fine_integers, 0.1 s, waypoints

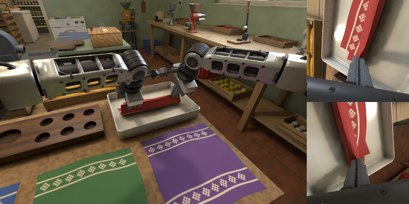R 619 -212 844, 48 9 -87, 86 16 49, 2. L 584 -24 844, 48 9 -87, -86 -16 -49, 2. Base. Head -12 35. Camera 126 -18 1164, 80 -17 -57, -21 -98 0
61879,-21233,84423,17631,21275,5565,197,58363,-2383,84414,-20834,17370,-4526,193,0,0,0,-2088,6103

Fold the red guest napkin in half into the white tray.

59497,-21665,82461,17659,21297,5529,292,56028,-2815,82465,-20879,17406,-4466,303,-11,5,-1,-2059,6104
